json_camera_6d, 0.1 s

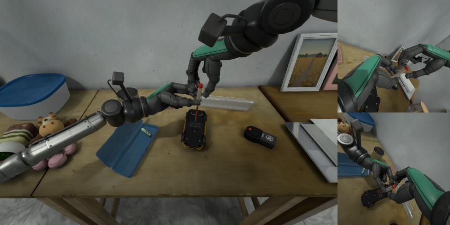R 82 -62 379, 0 70 71, -50 -62 61, 25, tips 15 27 125, 24 67 125, 6 67 125, -10 40 66, -22 39 60. L 75 -37 408, 95 21 -21, -30 68 -67, 7, tips 15 -35 124, 24 -57 126, 6 -57 125, -10 -42 56, -22 -41 52. Base. Head 5 25. Camera 420, -2 -75 -66
{"right": {"position": [0.082, -0.062, 0.379], "rotation": [-0.867, 0.354, -0.351, -0.499, -0.618, 0.607], "gripper": 0.025, "thumb": [0.015, 0.027, 0.125], "index": [0.024, 0.067, 0.125], "middle": [0.006, 0.067, 0.125], "ring": [-0.010, 0.040, 0.066], "little": [-0.022, 0.039, 0.060]}, "left": {"position": [0.075, -0.037, 0.408], "rotation": [0.001, -0.700, -0.714, -0.298, 0.681, -0.668], "gripper": 0.007, "thumb": [0.015, -0.035, 0.124], "index": [0.024, -0.057, 0.126], "middle": [0.006, -0.057, 0.125], "ring": [-0.010, -0.042, 0.056], "little": [-0.022, -0.041, 0.052]}, "base": [0.000, 0.000, 0.000], "head": [0.081, 0.429]}

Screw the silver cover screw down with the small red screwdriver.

{"right": {"position": [0.082, -0.062, 0.378], "rotation": [-0.899, 0.326, -0.291, -0.436, -0.634, 0.639], "gripper": 0.025, "thumb": [0.015, 0.027, 0.125], "index": [0.024, 0.067, 0.125], "middle": [0.006, 0.067, 0.125], "ring": [-0.010, 0.040, 0.065], "little": [-0.021, 0.039, 0.060]}, "left": {"position": [0.075, -0.037, 0.408], "rotation": [0.001, -0.701, -0.714, -0.298, 0.681, -0.669], "gripper": 0.000, "thumb": [0.016, -0.046, 0.121], "index": [0.023, -0.051, 0.124], "middle": [0.006, -0.052, 0.123], "ring": [-0.011, -0.042, 0.056], "little": [-0.021, -0.041, 0.052]}, "base": [0.000, 0.000, 0.000], "head": [0.078, 0.429]}
